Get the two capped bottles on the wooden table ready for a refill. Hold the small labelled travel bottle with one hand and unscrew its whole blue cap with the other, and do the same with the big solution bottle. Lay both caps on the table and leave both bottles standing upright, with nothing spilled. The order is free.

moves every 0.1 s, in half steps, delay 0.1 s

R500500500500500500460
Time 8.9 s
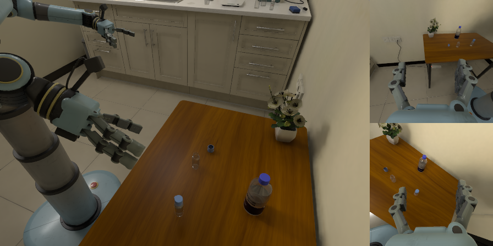C541 R478575320583555493516464408104e376540265 L431587499583528452450501414104e318545489

R500500500509506500460 L504500498
R502500501521514500460 L509498492499500497500
R506500501540528502467 L519496483498500495500
R508502502563542503500 L530496476498500492500
R511502501576554504500 L542496466497500489500
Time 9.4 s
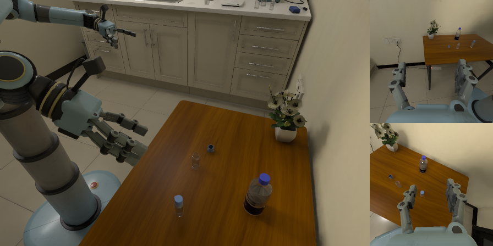C541 R479575320582557493502485401063e378541265 L434587496584526452450502414104e320547488

R511504501582562505500 L551498458497500489500
R510504503582566505500 L559496453495500488500
R510502503582568505500 L560494451495498488500
R510502503582568505500 L560496451495498488500
R511502501579570506500 L560496451497500489500
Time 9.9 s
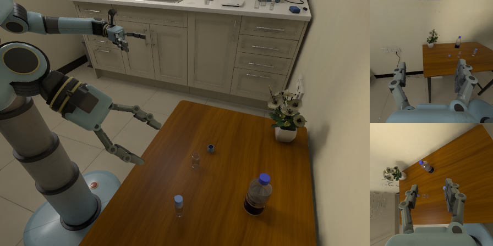C541 R482576321575566494445557439062e388540262 L450586483587513452451504413104e333559475

R511504501577572507500 L561496449496500491500
R510502503575574506500 L560496451497500494500
R510502503575576506500 L560496451497500494500
R510502503572578506500 L560496451497502494500
R510502503570580506500 L560498451496502495500
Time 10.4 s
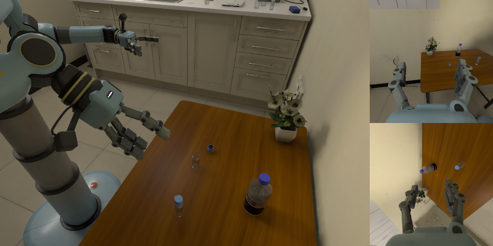C541 R485577321568573493432566531062e396541263 L466585470587505451451505413104e348565462

R510502503569580507500 L560496451497502498500
R508502502568582506500 L558496450498502499500
R508504502565584507500 L558496450498502499500
R510504503564584509500 L558496450498504499500
R510502503562586508500 L560498451499506502500
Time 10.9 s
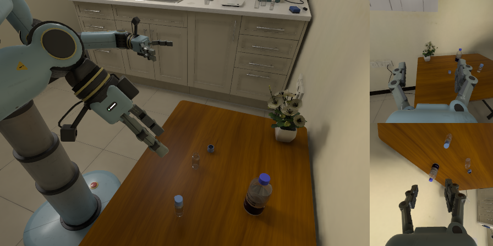C541 R487578322560580493475526593062e402543265 L481584458586502449449504414104e360566454

R510502503560588509500 L560498451499506502500
R508502502558590508500 L558498450501506503500
R508502502555590508500 L558498450500506504500
R508502502552592509500 L560496451502508505500
R509502505551592511500 L560498451503510506500
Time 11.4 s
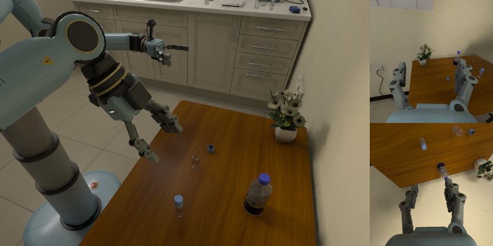C541 R490578323548588494560473576062e411544267 L498584443583503444444502417104e380562447

R509502505549594512500 L557498452503510506500
R508502502546596512500 L553498454504510509500
R508502502543596513500 L548500460504510509500
R508502502539592513500 L539500467505508507500
R507502504533586512500 L529500473503508506500
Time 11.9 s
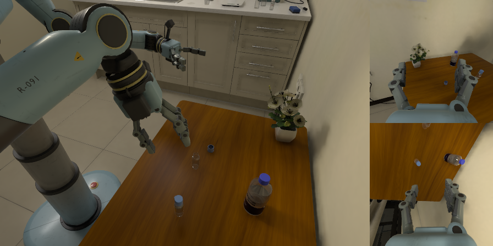C541 R492579323535594497594465499062e417544270 L511584432577510437437501423104e394555445

R505500503525568509500 L520498481503506506500
R501500503517548507500 L513498489502504505500
R502498501510526503500 L508500493
R500500500503510502500
hold
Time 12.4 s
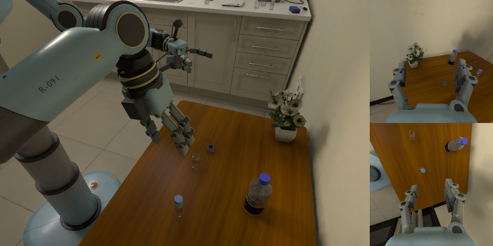C541 R493580324527596499583476451062e421545272 L516584428574514434434500425104e401550445

hold
hold
R500502500 L499502502
R500510500e499510497 L500510500e500512500
R498522499e500522496 L500522500e500526500
R497534501e502534497 L498536499e498540499
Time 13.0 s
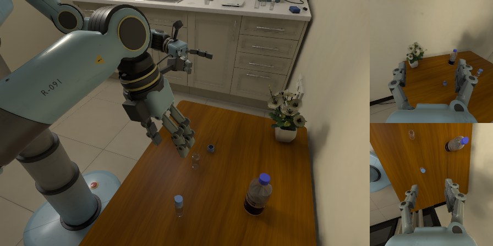C541 R493582324527596498583475451062e421547272 L516587428574514434434500425104e401552445

R500544500e498542499 L500544500e502542501
R500554500e496548502 L500554500e505542503
R500552500e496546502 L500552500e503542502
R499546502e498542499 L497546501e500544500
R499540502e501538498 L499540502e500544500
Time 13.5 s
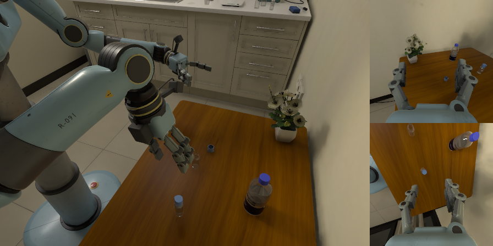C541 R493594324527596498584475451062e420557273 L516599428574514434434500425104e402561446

R497538501e502538497 L500538500e498546499
R500540500e503538495 L500540500e498546499
R500542500e502538497 L498542499e498546499
R500540500e502538497 L498540499e498546499
R498540499e503536495 L500540500e498546499
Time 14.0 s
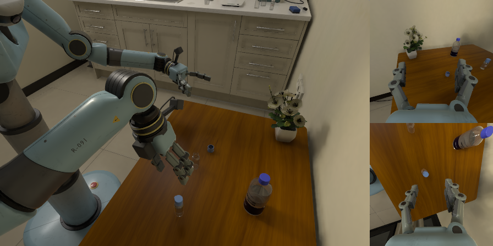C541 R493605324527596499584476451062e420568272 L515610428574514434434500425104e401573446

R498540499e503538495 L500540500e500546500
R500544500e502540497 L500544500e500546500
R500540500e505538496 L498542499e498548499
R500542500e503538495 L498542499e498548499
R499540502e503536495 L500540500e498546499
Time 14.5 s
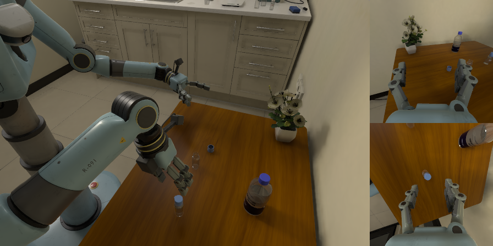C541 R493616324527596498584475451062e421578271 L515621428574514434434500425104e401586445

R499540502e503536495 L500538500e498546499
R500534500e507532492 L500534500e497548498
R500526500e512524486 L500526500e496550495
R500516500e510514490 L499514502e495534497
hold
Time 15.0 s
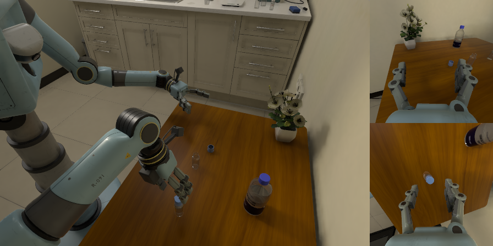C541 R493626324527596499583475451062e422586269 L516630428574514434434500425104e400598444

hold
hold
L500502500
hold
R500502500499500502488
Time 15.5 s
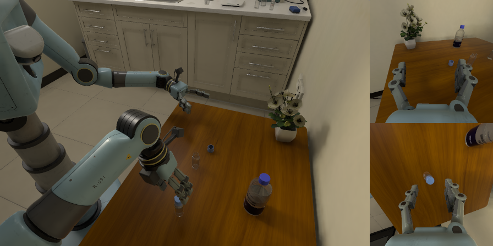C541 R493626324527596499584476451062e423587269 L516630428574514434434500425104e400600444

R503508502501500507500
R508520502501500514500
R511532504501500526500
R509538505502500533500
R506538506501500531500
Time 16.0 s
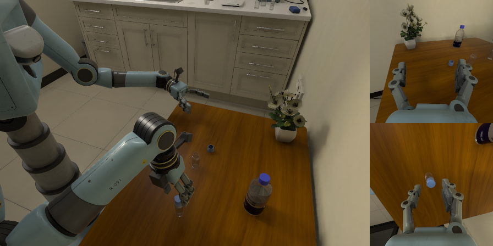C541 R495632325510600500587491451050e427594279 L516630428574514434434500425104e400600444

R502532504500500521500
R499524502500500509500
R498514499
R498506499
hold
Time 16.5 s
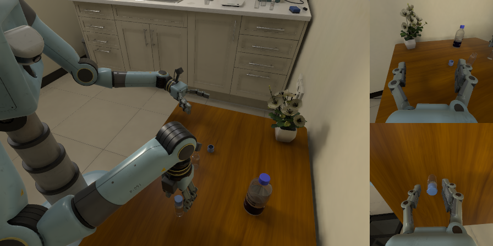C541 R495638325500600500587500451050e428598285 L516630428574514434434500425104e400600444

hold
hold
R501504498
R502506497
R502506497
hold
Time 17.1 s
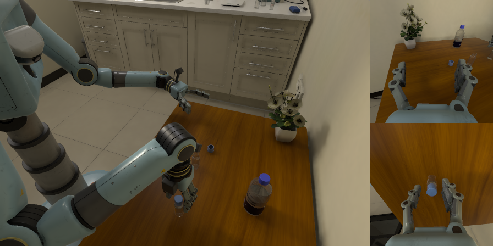C541 R495639325500600500587500451050e428598285 L516630428574514434434500425104e400600444

hold
hold
R498498499500500500460
R498498499500500500460
R499500502500500500460
R499500502500500500461
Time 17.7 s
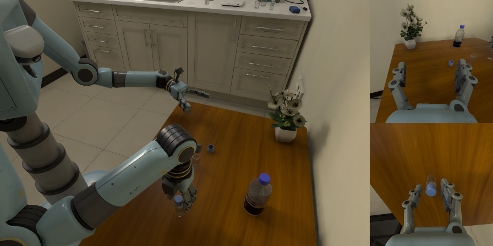C541 R495639325500600500587500451039e428598285 L516630428574514434434500425104e400600444

hold
hold
hold
hold
R500490500
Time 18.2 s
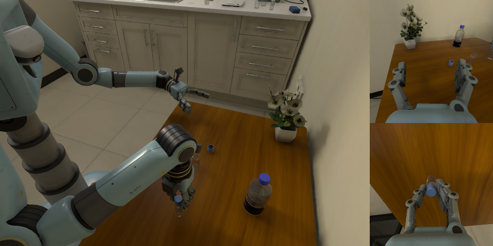C541 R495639325500600500587500451023e428598285 L516630428574514434434500425104e400600444

R500476500
R515468506500496500500 L501500498
R536470518500490500500 L502500497
R558484531499484502500 L507500492
R577504539500480500500 L511502488
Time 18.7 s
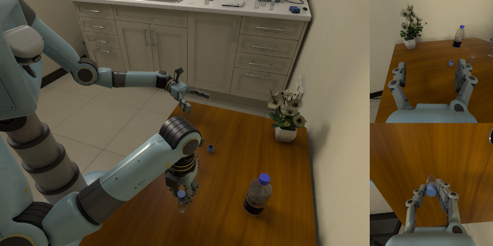C541 R501633327500600500589500455023e435599292 L516630427574514434434500425104e401599444

R583514552500474500500 L515502486
R579512563499472497500 L517502487
R567504577500470496500 L514502487
R551496589500468496500 L511502488
R537488597499466497500 L510500490
